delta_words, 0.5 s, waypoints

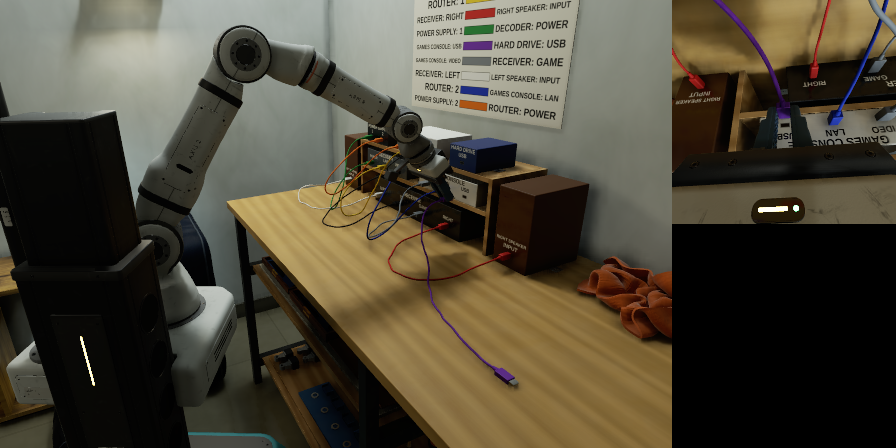R 258 346 1081, 52 82 25, -44 0 90, 15. Base. Camera 491, -1 36 93, 100 3 0

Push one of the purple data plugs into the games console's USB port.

R right 10 down 4 away 5 tipaway 0 close 15
